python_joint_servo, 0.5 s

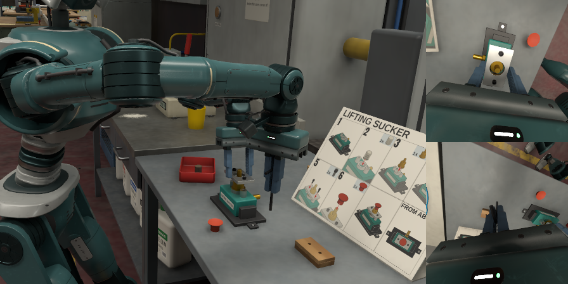R joints 109 41 -110 86 -75 83 165, 523 -232 192, 0 1 -100, -83 56 1, 4. L joints 66 24 -67 98 -110 93 1, 466 37 109, 7 -19 -98, -91 -40 1, 47. Torso joints 432. Base. Camera 417 -1061 547, -2 95 -31, 100 4 5
right.servo_j([1.895, 0.714, -1.924, 1.496, -1.308, 1.446, 2.888])
right.gripper.move(0.004)
left.servo_j([1.149, 0.418, -1.173, 1.704, -1.922, 1.616, 0.010])
left.gripper.move(0.047)
torso.move(0.432)
base.move(0.000, 0.000, 0.000)

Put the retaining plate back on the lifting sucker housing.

right.gripper.move(0.000)
left.servo_j([1.116, 0.422, -1.195, 1.694, -1.954, 1.576, -0.002])
left.gripper.move(0.037)
